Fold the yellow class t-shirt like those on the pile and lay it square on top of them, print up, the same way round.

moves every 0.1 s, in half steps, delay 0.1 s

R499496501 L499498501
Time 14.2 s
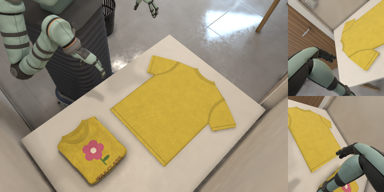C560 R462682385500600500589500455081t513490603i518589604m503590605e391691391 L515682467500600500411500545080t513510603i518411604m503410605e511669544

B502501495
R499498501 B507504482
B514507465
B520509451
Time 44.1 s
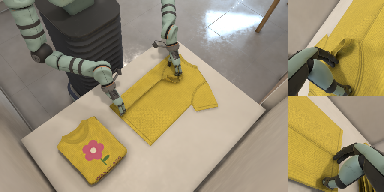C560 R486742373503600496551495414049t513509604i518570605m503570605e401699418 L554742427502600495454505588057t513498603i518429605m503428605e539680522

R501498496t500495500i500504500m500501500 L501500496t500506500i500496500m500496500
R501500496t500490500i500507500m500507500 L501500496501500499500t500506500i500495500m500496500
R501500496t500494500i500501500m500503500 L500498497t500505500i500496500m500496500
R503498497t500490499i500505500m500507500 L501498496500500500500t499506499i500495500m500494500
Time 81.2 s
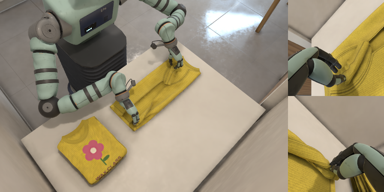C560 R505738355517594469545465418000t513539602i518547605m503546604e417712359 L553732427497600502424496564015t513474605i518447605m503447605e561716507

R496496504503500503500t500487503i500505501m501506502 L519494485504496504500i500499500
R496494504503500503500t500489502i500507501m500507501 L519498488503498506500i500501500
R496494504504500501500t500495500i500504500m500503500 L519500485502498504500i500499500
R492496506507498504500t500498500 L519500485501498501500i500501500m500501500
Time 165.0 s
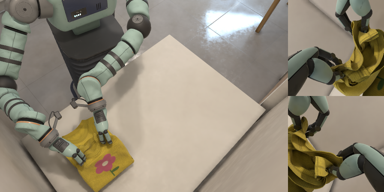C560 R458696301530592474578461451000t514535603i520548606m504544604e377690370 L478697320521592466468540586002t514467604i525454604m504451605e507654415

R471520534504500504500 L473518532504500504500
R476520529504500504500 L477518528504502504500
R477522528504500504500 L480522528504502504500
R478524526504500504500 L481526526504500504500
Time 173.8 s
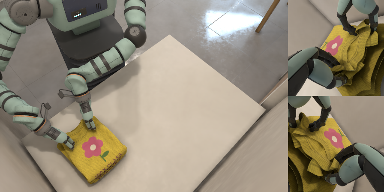C560 R436726324511599493586487450032t512517605i517561605m504563605e356696385 L457726346505599488459513590029t513480605i518438605m503438605e504670417

R499498504501500501500i500506500 L500498506503500500500t500503500
R496498504501500501500t500496500i500506500m500506500 L499498507t500503500i500497501m500498501
R496498504 L499498507501500501500
R499500504500500503500t500496500i500505499m500504499 L499500507t500504500i500496500m500497500
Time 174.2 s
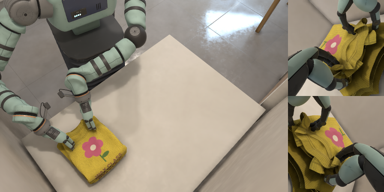C560 R436726325510599494586489450040t512515605i517567605m504569605e356695385 L457726347505599490459511591037t512485604i518435605m503436605e504670417

R499500504502500504500 L500500506501500501500i500497500m500497500
R497498503t500496500i501505500m500503500 L500500506t500503500i500496500m500496500
R497498503501500501500 L500500506501500501500t500503500i500496500m500496500
R496498504t501496500i501504500m500503500 L499502507t500503500i500496500m500495500
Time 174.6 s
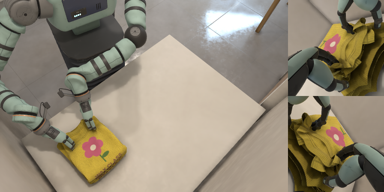C560 R435726325508600495586491450048t512511605i517571604m504572604e356694385 L456726348504600491459510591044t512488605i518431605m503432605e504670417

R497500506i500503500m500502500 L499500507501500501500t500504500i500495500m500495500
R499500504500500503500t500496500i500504500m500504500 Li500495500m500495500
R497498503t500497500m500502501 L500500506503500500500t500504500i500495500m500494500
R497498503501500501500t500495500i500504500m500504501 L499500507t500504500i500495500m500494500
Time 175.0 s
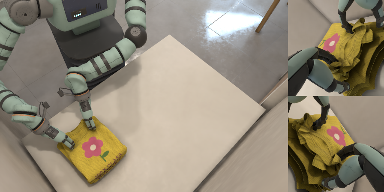C560 R434726326507600495586492450055t513508605i518576605m503575604e355694385 L456726348503600492459509591052t512492605i518427605m503427605e505670417

R499500504 L497500506501500501500t501504500i500495500m500494500
R497500506501500501500t500496500i500504500m500504500 L500502506t501504500i500495499m501494500
Rt500497500 L500500506501500501500t500504500i500495499m501495500
R497500503i500501501m500501500
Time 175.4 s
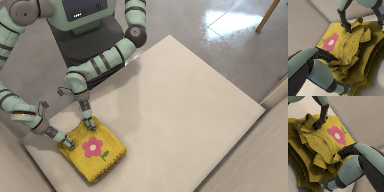C560 R433726327507600496586492450064t513503605i518579605m503579605e354694385 L455727350503600493459508591062t513496605i518422605m503421605e505671417

L501500501m500498501
Ri500499501 Li500499500m500499501
Ri500498500m500498500 Li500500501m500500501
Li500501501m500501501
Ri500498500m500497501 L501500501i500502501
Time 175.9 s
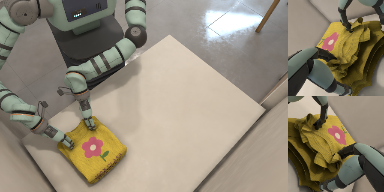C560 R433726327507600496586492450067t513501605i518580606m503580605e354693385 L455727350503600493459508591067t512499605i518419605m504419605e505671417

R501498501t500498500i501500500m500500501 L501498501t500501500i500501500
R501488501 L501490501
R501478501 L503480500e501478493
R504474501 L503474500m499501500e503468491
R506472500t500501500i499498500m500498500 L504470501t500499500i500502500e503470494
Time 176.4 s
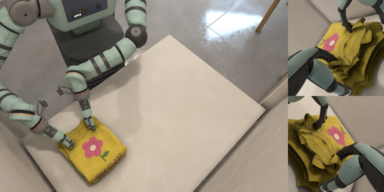C560 R433724326506600496586493450068t513499605i518580605m503580606e354692384 L455725350503600493459507591067t512500605i518421605m504420606e505669417

R507470498499502501500t500504500i499497500m500499499 L507470498500502500500t501497500m500500499e504472496
R508470497499506501500t500501500i499498500 L508470497501504501500t501491501i500506501m500502500e505474494
R511472494501508501500t500504500i500497500m500499499 L510472493501504501500t501500500i500501500m500499500e507480496
R514472491501508501500t500510500i500493500m500496500 L512472490500506500500t500494500i500504500m500502500
